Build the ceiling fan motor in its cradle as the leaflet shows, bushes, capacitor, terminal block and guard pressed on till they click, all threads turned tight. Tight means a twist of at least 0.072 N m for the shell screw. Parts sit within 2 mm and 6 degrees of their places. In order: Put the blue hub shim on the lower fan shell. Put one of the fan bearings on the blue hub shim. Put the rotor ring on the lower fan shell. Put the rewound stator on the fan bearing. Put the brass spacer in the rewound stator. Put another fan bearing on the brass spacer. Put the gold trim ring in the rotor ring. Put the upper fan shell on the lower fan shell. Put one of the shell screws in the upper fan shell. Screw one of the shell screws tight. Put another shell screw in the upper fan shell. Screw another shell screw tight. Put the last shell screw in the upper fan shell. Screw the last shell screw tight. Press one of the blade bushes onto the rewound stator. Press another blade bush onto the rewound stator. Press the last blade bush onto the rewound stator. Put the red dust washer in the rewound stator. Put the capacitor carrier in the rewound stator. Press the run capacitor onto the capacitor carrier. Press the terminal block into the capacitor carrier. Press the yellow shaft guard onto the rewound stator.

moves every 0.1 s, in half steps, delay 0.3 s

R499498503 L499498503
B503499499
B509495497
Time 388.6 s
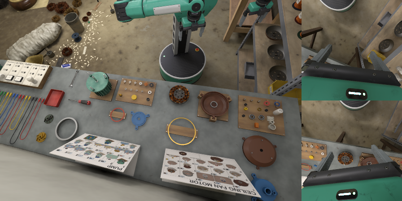C567 R539674422500600499599500516110e448633440 L635685451499600500599501516110e708644507

R497500499 B518489495
B527484492
B535479489
B542475486
B548471485
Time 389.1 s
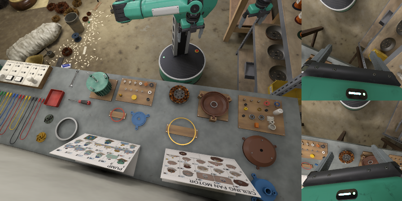C567 R536673417500600499599501515110e446633436 L632685445499600500599501515110e705644501

B552469484
B554467483
B556466482
B557465482
B555466482
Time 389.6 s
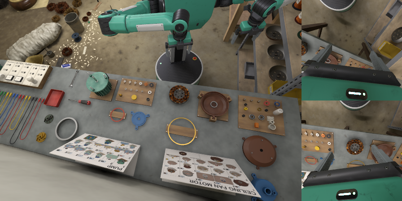C567 R515674388500600500600500508110e425633412 L612685409499600500600501509110e689644459

B553468483
B548472485
B542475487
B536478489
B528483491
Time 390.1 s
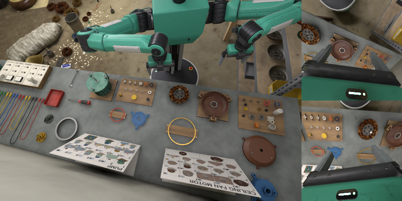C567 R490674359500600500600500502110e403633389 L589685374499600500600501502110e669644420

B519489493
B510494496
hold
hold
hold
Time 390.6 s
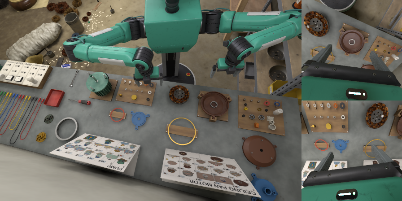C567 R478674346500600500600500499110e392633379 L578685359500600500600500499110e659644402

hold
hold
hold
hold
hold
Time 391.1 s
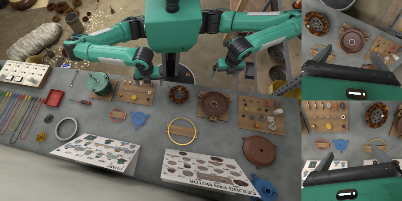C567 R479674346500600500600500499110e393633379 L578685359499600500600501499110e659644402

hold
hold
R476488499500506500500 L523498497500492500500
R451480496500518500500 L551500492500482500500
R433486495500542500500 L573512489500464500500
R423498493500566500500e453504543 L590526487499446498460
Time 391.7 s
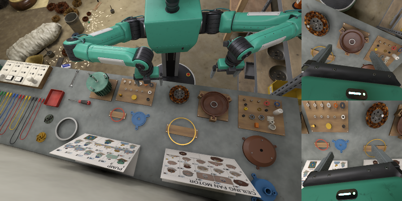C567 R478674347500600500600500498110e391633380 L579685359499600500600501500110e660645403

R418506490500576500500e452508546 L595536484499436498460
R416510491501578502460e456512544 L595538484499436498460
R418514490501578502460e459514543 L593540483499436498460
R418514490500578500460e461516542 L593542483499436498500
R418516490498578501460e463518541 L593544483497436499500
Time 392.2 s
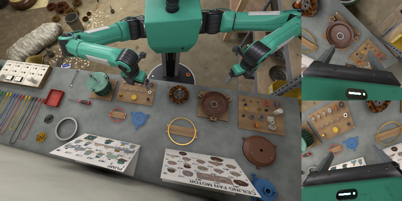C567 R461672344500600500589500455110e381635389 L599690355499600500593501538083e668654415

R419518492499578503460e468518537 L593546485497436499500
R421518492501578502474e470520536 L593546485499436498500
R421518492500576500500e471522536 L591546484499438498500
R419522492500578500500e473522535 L591548484499436498500
R421522492501578502500e476522531 L589548485499436498500
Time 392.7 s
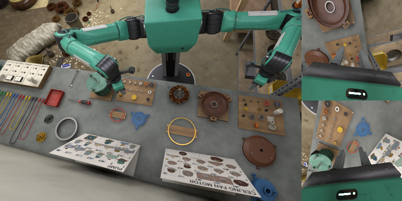C567 R437677341500600500528500404024e368640403 L627704351500600500549500587043e674666430

R421522492501576502500e480520530 L589550485497438499500
R421522492499576503500e482520529 L588552483497438499500
R421522492499578503500e483520527 L586552484499436498500
R421524492500578500500e486518523 L585554485500436500500
R423526491500578500500 L584558483497436499500
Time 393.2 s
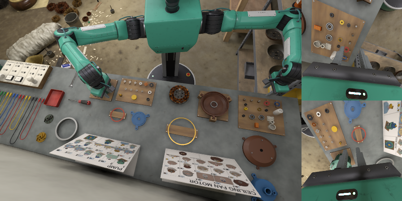C567 R415683338500600501456501410024e361647413 L653718346500600500491500600043e675670436

R423524491499578503500 L580560484497440499500
R423524493499578503500 L571558488499456498500
R423526493501576502500 L558554489499474498500
R421528492501576502500e494510511 L537546491
R421530492498578501500e495506513 L517534495
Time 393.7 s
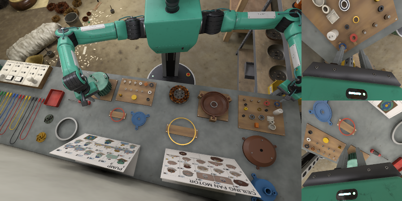C567 R394690334500600500406500465024e358652420 L676735342500600501437499578043e675671434

R423528493498578501500e496510506 L506516500
R423528493501578502500e498510501
R423530493501578502500
R423530493499578503500
R425532492499576503500
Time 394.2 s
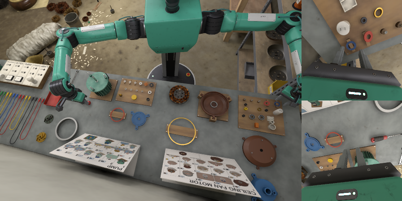C567 R373698331501600500407501537024e356655423 L683744341500600500432500573043e674671431

R425532492501578502500
R425534492501578502500
R428534493499576503500e505500485
R428536493499576503500e507498480
R430536492499576503500
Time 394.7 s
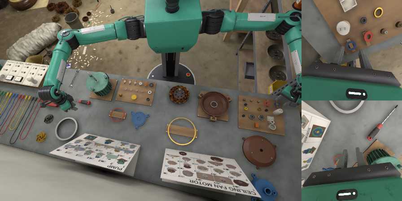C567 R352707328501600501457500590024e356658421 L683744341500600500432500573043e674671431

R430542492499574503500
R430548494498564501500
R432562493500538500500
R439576495
R464580497499500503500
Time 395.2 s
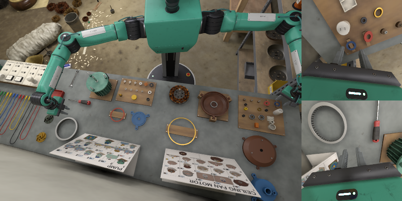C567 R332719326500600500527500596024e358660415 L683744341500600500432500573043e674671431

R489576500
R501556502
R502538504
R501518502
hold
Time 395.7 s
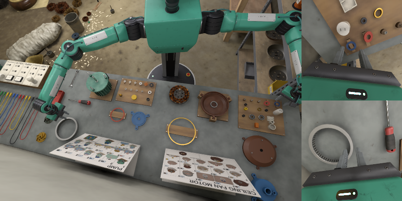C567 R322739324500600500537500593024e360667408 L683744341500600500432500573043e674671431

R501498502
hold
hold
hold
hold
R502496504
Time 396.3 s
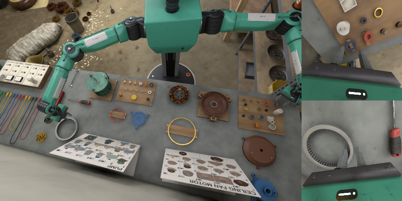C567 R322743324500600500537500593024e360668407 L683744341500600500432500573043e674671431

hold
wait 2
L503508501499498503500
L503518503
L503514503
L501506502
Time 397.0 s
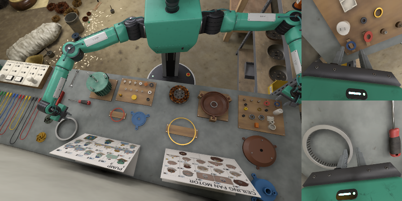C567 R322743325500600500537500593024e360668408 L683745341500600500431500573043e674671431

L498518501
L498532501
L501528502
L501514502
L501506502
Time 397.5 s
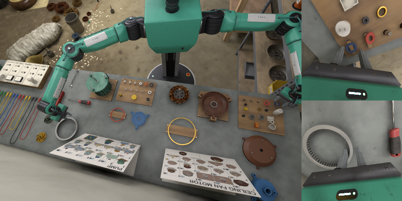C567 R322743325500600500537500593024e360668408 L683751341499600500431500573043e674672430

hold
hold
L499498503500500500460
L499498503500500500460
L501498502498500501466
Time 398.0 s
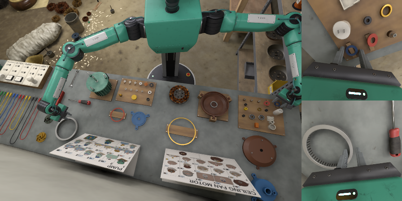C567 R322743325500600500537500593024e360668408 L684753341499600500431500573043e674672429

hold
L501498502500500500500
hold
hold
hold
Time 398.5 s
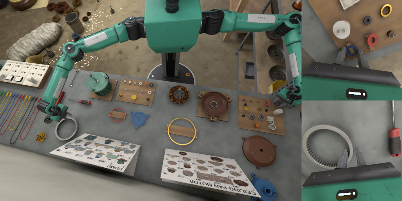C567 R322743325500600500537500593024e360668408 L684753341499600499431500573034e674672430

hold
R503476501500508500500 L498486501
R507454497500516500500e503478497 L494472500
R515442494500522500500 L467456503500502500500
R518446492500524500500 L432446504500504500500
R512496497500516500500 L411452504500504500500
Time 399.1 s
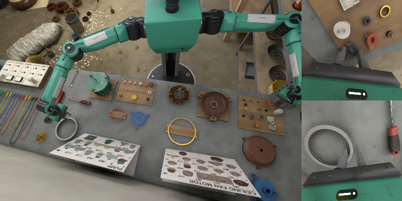C567 R323739324500600500541500591024e360667408 L683751340499600500431500573034e674672430

R503546501 L398466505500504500500
R499560503 L394478505501506502500
R501542502e505512491 L391482504501506502500e496486480
R501518502 L392486506501506502500e493486473
L395488507501506502500e493488466
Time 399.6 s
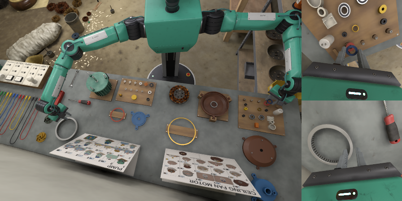C567 R325740323500600500553500585024e360666407 L659740341500600499434500575034e674671432

L395492507501506502500e490486461
R501498502 L392494506500506500500
L394496505500506500500
L394498505499506503500
L394500505499506503500
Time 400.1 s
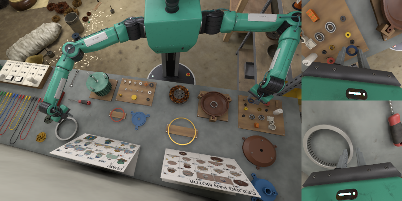C567 R325742323500600500553500585024e360667407 L633737342500600500438500579034e673668426

R502496504 L394502505501506502500e470478428
L394504505500506500500e463478420
L394508505500506500500e461484421
L399520507e454488420
L409530505499502503500
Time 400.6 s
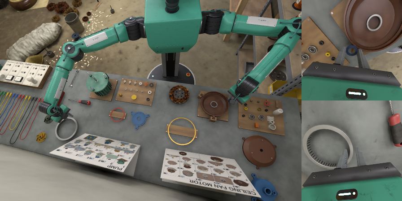C567 R325743323500600500553500585024e360667407 L600737342500600500443500582034e665663405

L446526505
L484518502
L503510501
hold
hold
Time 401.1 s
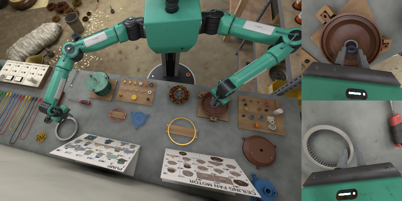C567 R325743323500600500553500585024e360667407 L581743343500600500445500584034e657662391

hold
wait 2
L503498503
R503496501
hold
R503496503
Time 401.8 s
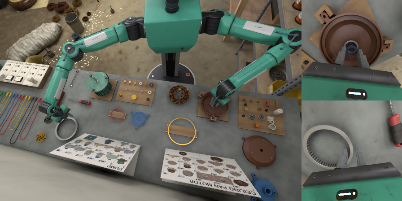C567 R325743323500600500553500585024e360667407 L582744343499600499445500584034e657662391

hold
L503502501
L502514499501500497500
L501524497
L501516497499500498500
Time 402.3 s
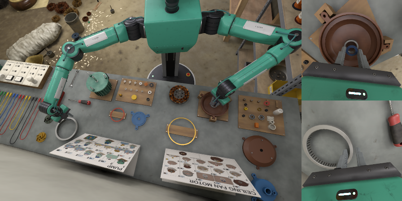C567 R325743323500600500553500585024e360667408 L582744343499600499445500584034e657662391

L502504499
L502502504
L502506504
L503506501
hold
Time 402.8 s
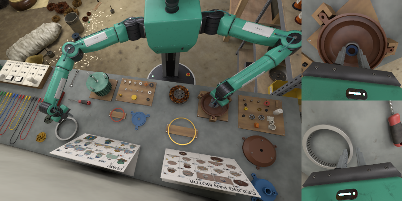C567 R325743323500600500553500585024e360667408 L582748342501600499445501584034e656664389

hold
hold
L501500502500500500510
L501500502500500500508
hold
hold
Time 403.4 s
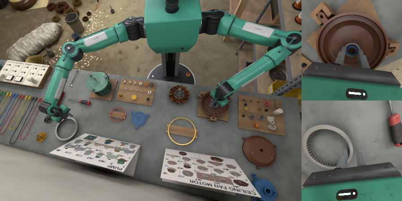C567 R325743323500600500553500585024e360667408 L582749342501600500445501583035e656664389

L503492501
L503482501
L519470494
L551462483
L577466471e525490539
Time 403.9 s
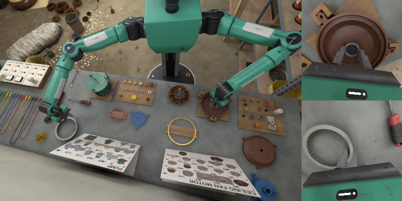C567 R325743323500600500553500585024e360667408 L582749342501600500445501583042e656664389

L588478468e526496541
L591488464e521504535
L591496464e520506533
L592500466500500500500e515508526
L594502466e509506518
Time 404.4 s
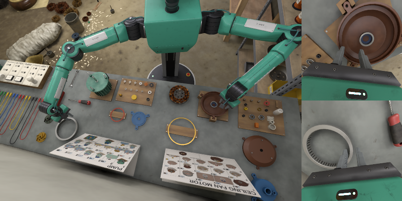C567 R325743323500600500553500585024e360667408 L596741336501600500445501584042e661662398

L592506466
L591510464
L586514467
L573518472
L557522481
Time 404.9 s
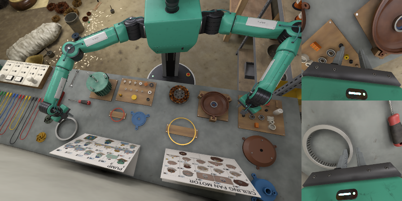C567 R325743323500600500553500585024e360667408 L624742326500600500445500584042e666665406

L534524488
L517518495
L508506499
hold
hold
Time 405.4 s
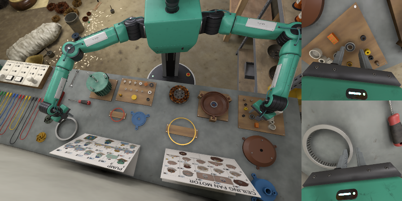C567 R325743323500600500553500585024e360667408 L639747320500600500445500584042e666667405

hold
hold
L498512501501500502500
L496524502
L498524501499500503500
L500514500
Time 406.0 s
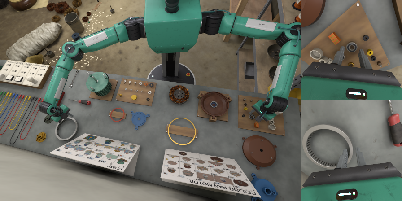C567 R325743323500600500553500585024e360667408 L640748320500600500445500583042e666667405

L501508502e495498489
hold
hold
hold
L501498502500500500460
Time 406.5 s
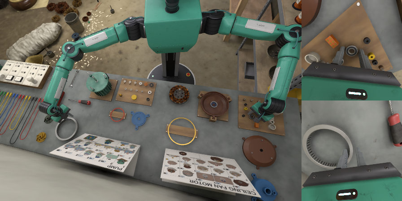C567 R325742323500600500553500585024e360666407 L640753319499600500445499583042e665668404

hold
hold
hold
hold
hold
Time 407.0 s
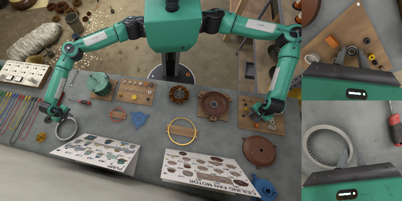C567 R325743323500600500553500585024e360666407 L640753319499600500445499583034e665668404

hold
hold
L499498503
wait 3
L501486502
L495472504
L469460513
L439452525
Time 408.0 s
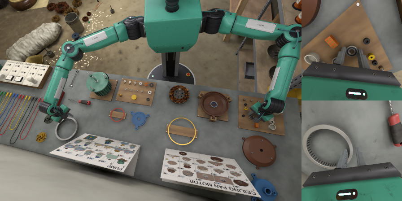C567 R325743323500600500553500585024e360666407 L640752319499600500445499583034e665668404

L419458535
L412470538
L409478537e491488484
L408482538e486484476
L408486538
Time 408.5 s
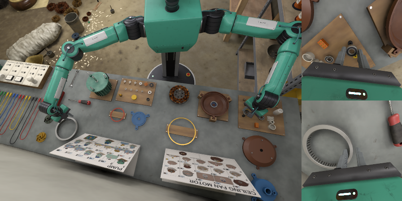C567 R325743323500600500553500585024e360666407 L623742326499600499445500583034e666665406

L408490540
L408494540
L410502539
L413514536e469494450
L423526534
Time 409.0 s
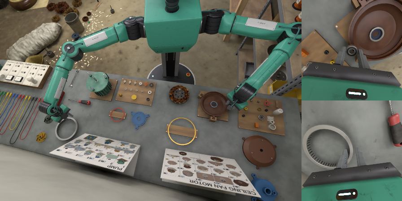C567 R325743323500600500553500585024e360666407 L597739336499600500445500583034e662662399

L455526521
L486520508
hold
L505502502
L503498501
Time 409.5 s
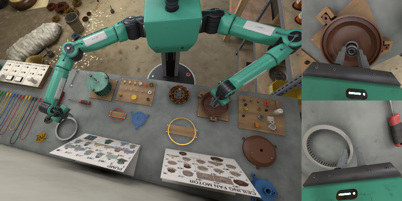C567 R325743323500600500553500585024e360666407 L581745342499600500445500583034e656663390

hold
R503498501 L501500502
R504506498 L503504501
R505514496498500501500 L504510500499498498500
R503510497 L503510501
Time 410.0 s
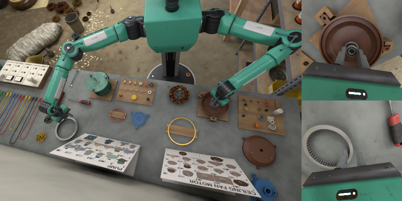C567 R325743323500600500553500585024e360666407 L581745342499600500445499583034e656663390

R502504499 L502508504500500500500
R501514502 L502506504
R502528504 L503506501
R501532502 L503506501
R503528501 L503506501
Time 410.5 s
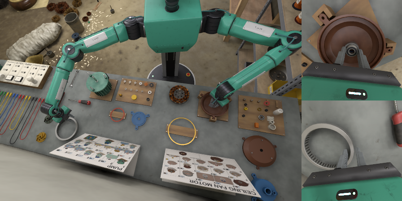C567 R326746322500600499553501585024e361667406 L581747342500600500445500583034e656664389

R503524501
R501522502
R501514502
hold
R503498501
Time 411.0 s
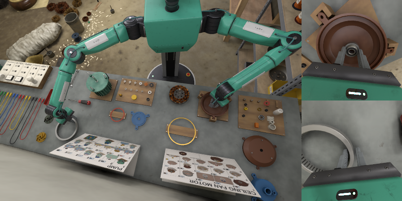C567 R326755322500600499553500585024e362671404 L582749342500600500444500583034e656665389

R503496501500500500476
hold
hold
hold
hold
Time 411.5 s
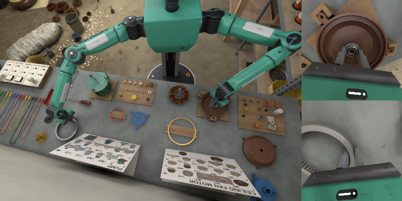C567 R326756322500600500553500585012e362672403 L582749342500600500444500583034e656665389

hold
L501502502500500500510
L501502502500500500508
L501500502
hold
R501486502 L501492502
R501466502 L503480501
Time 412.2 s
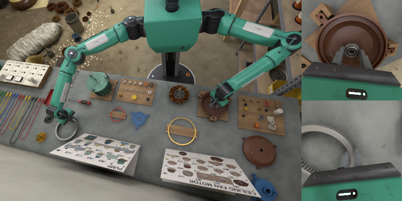C567 R326756322500600500553500585012e362672404 L582749342500600500444500583042e656665389

R503438501 L522468500
R504414498 L557460496
R511388500494498502500 L585462491e536492556
R522372500494490502500 L597474488e535496559
R539370499494480502500 L601484488500500500489e529502555
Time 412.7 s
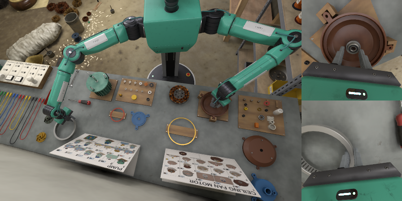C567 R326746322501600502553498585012e361668405 L587743341500600500445500583042e659663394

R558378500496470502500 L603490488
R578388500496464502500 L601492487
R593400500496462502500e497468523 L601496488
R605410502496460500500e498472516 L603500488
R612420504496460500500e500476511 L601504488
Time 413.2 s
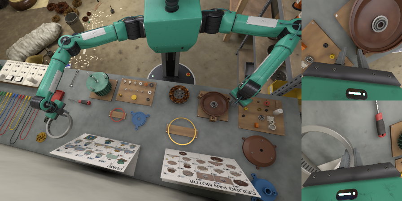C567 R335718323501600501537499593013e359659412 L611739338499600500445500583031e667664408

R619430505496462500500e502480506 L601508488
R623438503496462500500e506480498 L601514488499502498500
R627444504496460500500e509478490 L593522490
R629448503496460500500e512476482 L579528491
R630454505495462498500e516474476 L558532493
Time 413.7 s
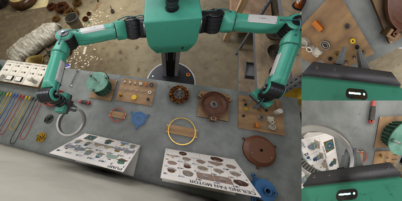C567 R367696324500600501498499600013e359651416 L641740334499600500445499584031e672667420

R632460504497462497500e520472470 L533530497
R632466504497462497500e524472464 L513522501
R634470505495462498500e529470460 L505508502
R635474507495460498500e534470456
R635476507497460497500e540470449 L499498503
